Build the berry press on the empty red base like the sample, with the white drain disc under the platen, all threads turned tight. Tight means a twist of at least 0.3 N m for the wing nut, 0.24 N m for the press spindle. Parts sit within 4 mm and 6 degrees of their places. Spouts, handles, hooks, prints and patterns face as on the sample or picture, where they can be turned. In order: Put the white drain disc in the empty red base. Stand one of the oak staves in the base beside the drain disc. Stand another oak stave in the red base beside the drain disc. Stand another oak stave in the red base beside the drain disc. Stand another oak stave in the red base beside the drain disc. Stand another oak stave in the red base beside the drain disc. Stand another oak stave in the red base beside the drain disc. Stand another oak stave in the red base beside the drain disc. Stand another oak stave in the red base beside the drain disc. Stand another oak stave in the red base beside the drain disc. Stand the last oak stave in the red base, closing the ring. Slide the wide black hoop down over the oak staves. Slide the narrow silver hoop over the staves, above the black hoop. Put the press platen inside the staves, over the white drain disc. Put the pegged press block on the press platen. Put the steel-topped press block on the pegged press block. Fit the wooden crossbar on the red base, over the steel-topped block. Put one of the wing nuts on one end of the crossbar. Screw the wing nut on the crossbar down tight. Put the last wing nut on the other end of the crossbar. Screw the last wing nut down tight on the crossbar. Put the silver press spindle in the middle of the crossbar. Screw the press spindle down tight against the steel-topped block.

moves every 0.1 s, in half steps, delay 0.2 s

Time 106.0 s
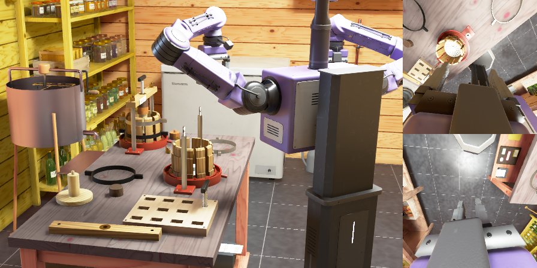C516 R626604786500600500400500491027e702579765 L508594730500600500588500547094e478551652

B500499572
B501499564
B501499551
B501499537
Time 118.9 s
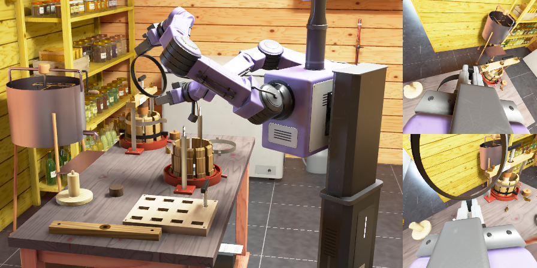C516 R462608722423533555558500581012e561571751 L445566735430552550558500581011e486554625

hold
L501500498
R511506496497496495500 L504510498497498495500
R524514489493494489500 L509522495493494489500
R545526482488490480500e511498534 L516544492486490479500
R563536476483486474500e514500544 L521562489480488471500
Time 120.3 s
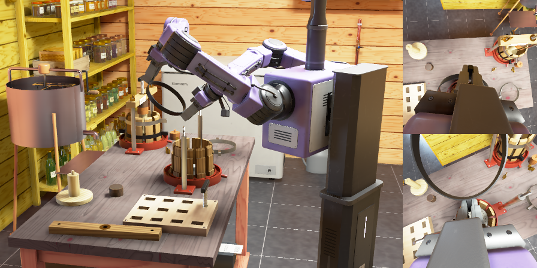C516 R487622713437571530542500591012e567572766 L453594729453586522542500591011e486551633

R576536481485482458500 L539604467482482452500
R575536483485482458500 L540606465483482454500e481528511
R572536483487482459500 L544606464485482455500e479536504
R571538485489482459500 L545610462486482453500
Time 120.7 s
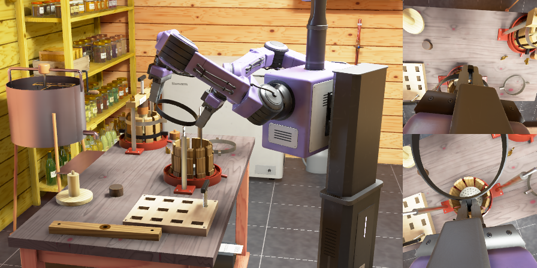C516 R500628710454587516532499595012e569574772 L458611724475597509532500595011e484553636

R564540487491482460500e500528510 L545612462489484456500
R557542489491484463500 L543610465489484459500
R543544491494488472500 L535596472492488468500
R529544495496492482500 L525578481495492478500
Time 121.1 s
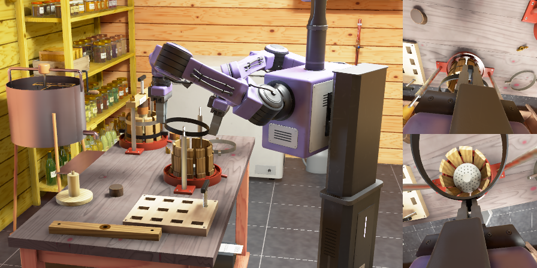C516 R512636707478597505521500598012e570579775 L466631717503600499521500598011e480561636

R515532497499496492500 L513548490
hold
hold
hold
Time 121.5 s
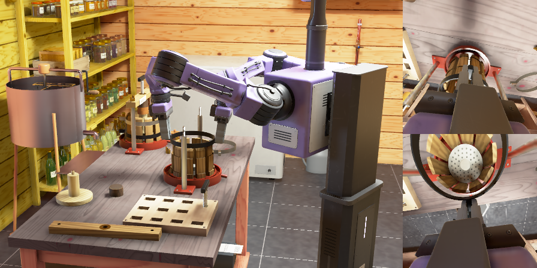C516 R516641706487599502518500598012e570582775 L469641715512599498518500598011e478565636

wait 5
R500504500 L500504500
R500510500503502500500 L499512502500502497500
R500518500e495514496 L499522502e493518502
R500526500 L499528502
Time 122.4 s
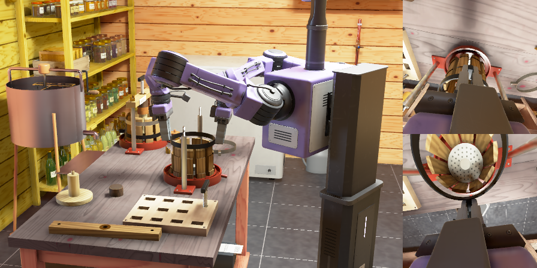C516 R516642706487599503518500598012e570582775 L470642715512599498518500598011e478565636

R500536500 L500536500
R500540500 L500540500
R500536500500500500500 L502536501
R500526500 L500526500
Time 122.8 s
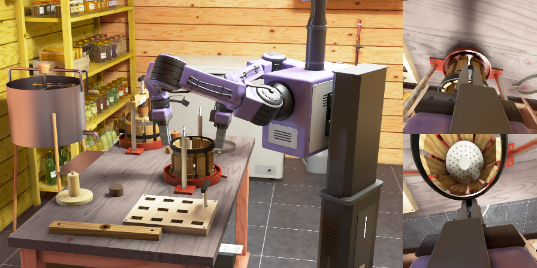C516 R516646706487599503519499598012e569585774 L469647715513599498519500598011e477567637

R500518500 L500518500
R501514498 L501514498
hold
hold
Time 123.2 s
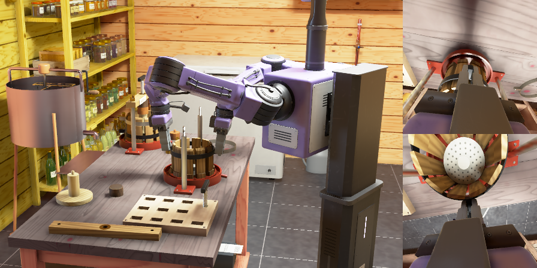C516 R516651706487599503519499598012e569587774 L469651715513599498519500598011e476569638

R502500501
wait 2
L500498500500500500500
R500510500e498510499 L500510500
R500530500e497524498 L500530500
R500550500e497536500 L500550500
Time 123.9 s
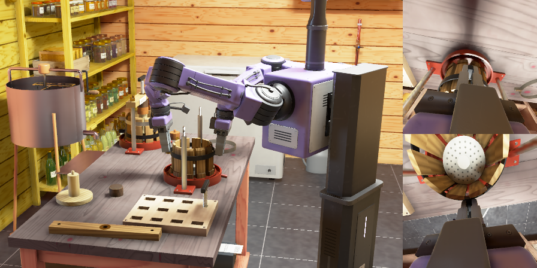C516 R516652706487599503518499598012e568588774 L469652715513599498519500598011e476570638

R500564500e497540498 L500564500e494514511
R500560500e498536496 L500560500e491526511
R503546500 L501546498
R501526498 L503526500
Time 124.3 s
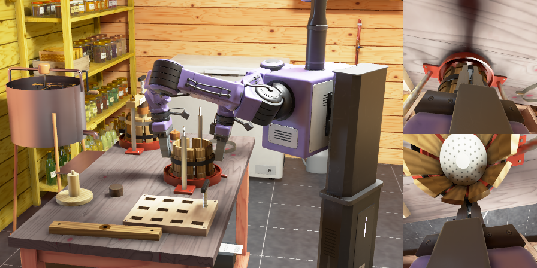C516 R516658706487599503518499598012e568593774 L469659715513599498519500598011e475572640

hold
hold
hold
L500500500
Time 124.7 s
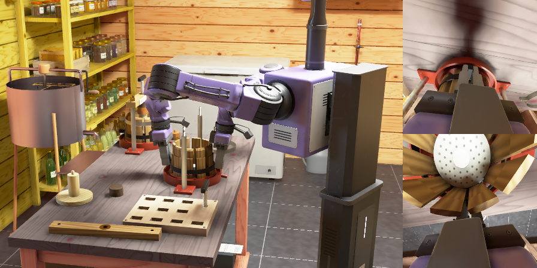C516 R516664706487599503519499598012e568596774 L469665715513599498519500598011e474575641

hold
R502500501502500501516 L500502500500500500516
hold
hold
R500500500
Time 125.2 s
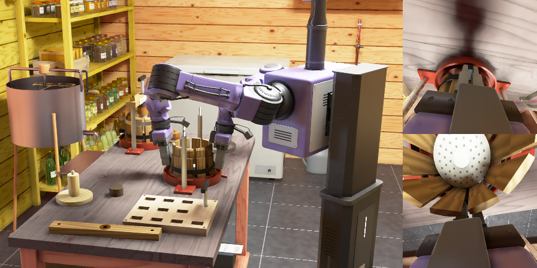C516 R516664706487599503519499598027e568596774 L469665715513599498519500598023e474575641

R500496500 L500496500
R500480500 L500478500
R506462505500494497500 L500452500
R532452530499476494500e526482541 L498414496
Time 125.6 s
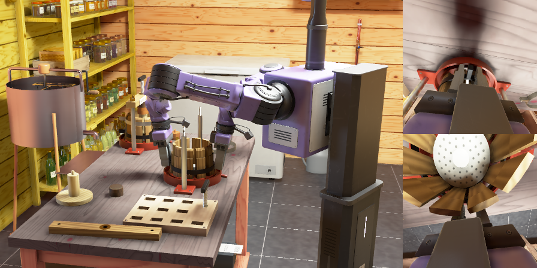C516 R516664706487599504519499598028e568596774 L469665715513599498519500598027e474575641

R563456562499450492509e559494577 L496380489
R584472600499424489500e589516601 L493354477502500501500
R588486628501406486500e609526607 L487340464500500503500e526452439
R561498645505392484500e607534590 L479338445499500504500e530458427
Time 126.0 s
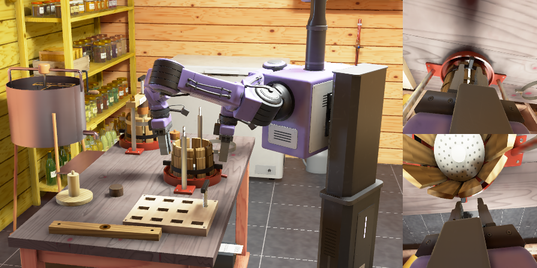C516 R521657712489599501503499600037e571593779 L469651714512599498519499598027e476570638

R531504654508384483500e595536567 L470344428498500506500e532470424
R493504660511380483500e569534542 L464354410499500507500e535482418
R469506664514378483500e547532524 L458366398499500507500e534494415
R451510665516378487500e525532510 L454374387501500508500
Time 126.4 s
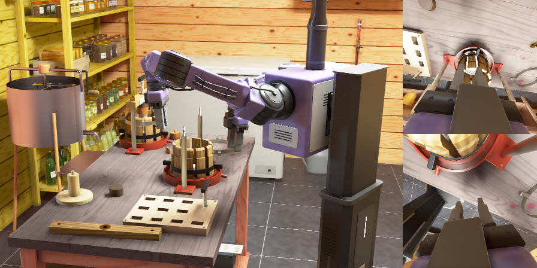C516 R531656734497600499446499584037e589598794 L465625705510600499519499598027e480563627

R442518663519380489500e518538504 L451382382500500510500
R443538649518392494500e512550497 L451390382500500510500e526524431
R451556630515408497500e511560493 L454402387498500509500e518532445
R466566588511438499500e510556490 L462432409499500507500e511534460
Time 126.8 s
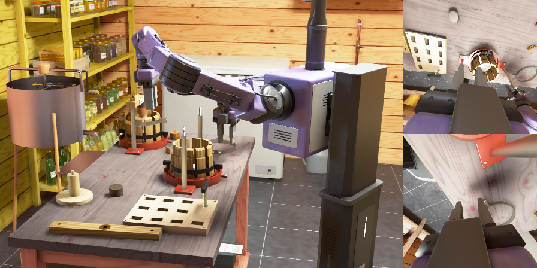C516 R523658761502600507405500532037e595603797 L458605687504600501519499598027e486564612

R482562552507464501500e507544491 L472464432498500506500e507528472
R491544521 L483488461e504516485
hold
hold
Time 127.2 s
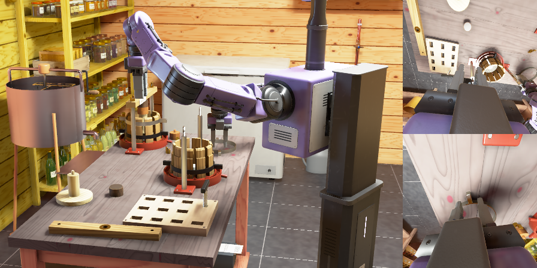C516 R518668775500599513400500498037e597612796 L452594673500600501519499598027e488569604

hold
hold
hold
hold
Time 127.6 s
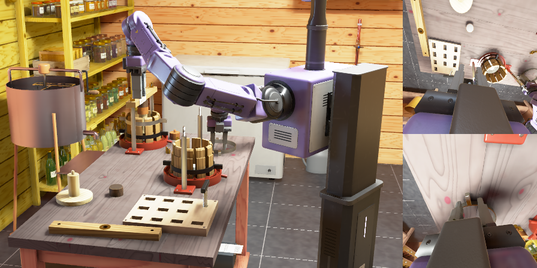C516 R517669775499599514400500497037e597614796 L451594672500600500519500598027e489570603

hold
R505512497501502498500
R508522493
R508532493
R505532497500502500500
R501524498
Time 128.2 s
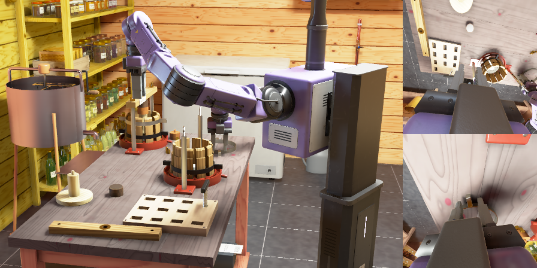C516 R518671775500599514400500497037e597614796 L451594672500600500519500598027e489570603

R500514500
hold
hold
hold
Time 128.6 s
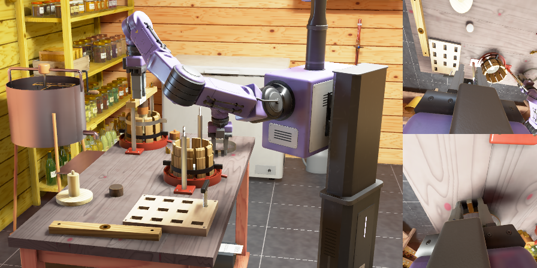C516 R518675774500599514400500498037e597616795 L451594672500600500519500598027e489570603

R502500501500500500464
hold
hold
hold
hold
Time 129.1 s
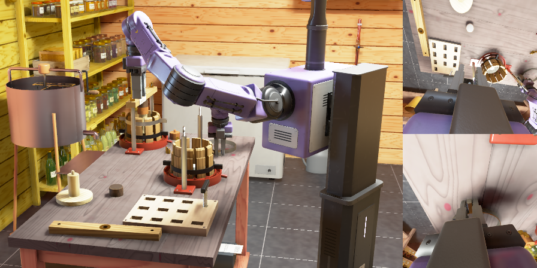C516 R518675774500599514400500498011e597616795 L451594672500600500519500598027e489570603

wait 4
R501496498498500499500
R505482491490500500500
R512462482476500499500e517494511 L502500501500502500509
R524428470457500499500e532486520 L506500505502512504500
R534400460440500498500e546480526 L516502512503528510500
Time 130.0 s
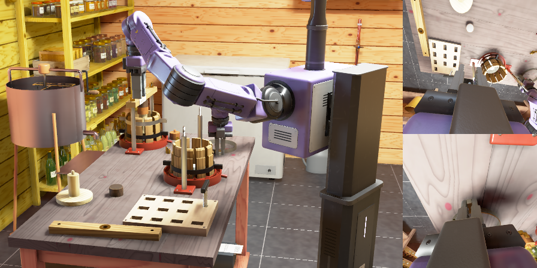C516 R519674774500599512400500498012e597615795 L451594672500600500519500598032e489570603

R541378464426500497500e553474529 L529506525506554518500
R546370470417500498500e559474529 L541508538510576523500
R547372486413500497500e557480525 L551512548515594527500
R545380498413500497500e554486519 L559512554520604526500
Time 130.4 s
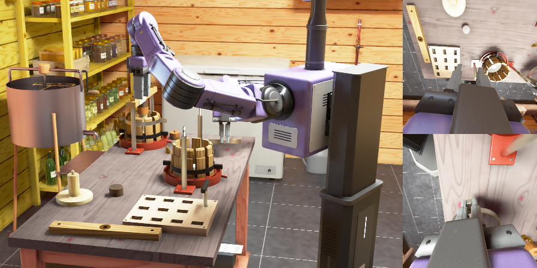C516 R524659768501598478400500498012e604613799 L454594674494600502536500593036e489572603

R544392512413500497500e548496513 L564512558524608524500
R542400521416498497500 L565512559529610521500
R537392511430494498500 L570510560532610515500
R529380490448488497500 L572510560534610512500
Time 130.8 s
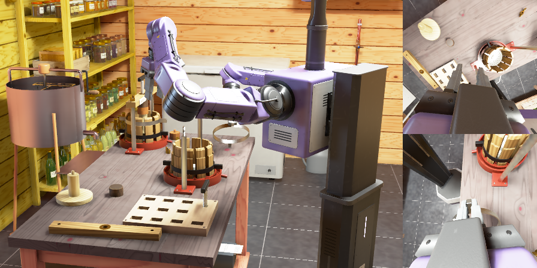C516 R531640767501576435400500498012e613610803 L463596683486597520581500558036e489579599

R518372445471476498500e475460503 L575510560536612506500
R512374405487462497500e445454495 L576510555538612500500
R507378375496454499500e422450486 L579510552536612493500
R504382366500450500500e411442478 L580510550536612487500
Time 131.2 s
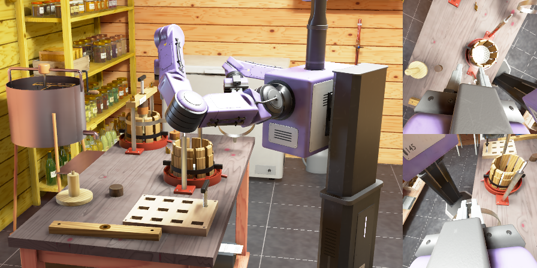C516 R536621765508554416400500491012e615607804 L475598693500591542600500500036e490586596

R506386364500450500500 L584510549532610482500
R507386365500450500500 L585508547530610478500
R507386365499450502500 L585506541527610473500
R504386366499450502500e392420427 L583506537522612469500
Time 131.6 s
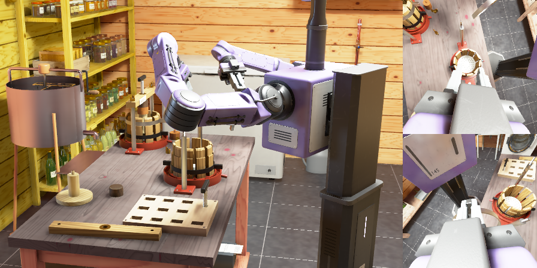C516 R537602743531553421407501463012e601598801 L488600701535580548581500441036e489585597

R503386367500450500500 L580506535517612465500
R505388368498452499500 L576506532511610463500e450440647
R504394373498454499500 L575508531505610461500
R505404381498456499500 L572508529501608463500
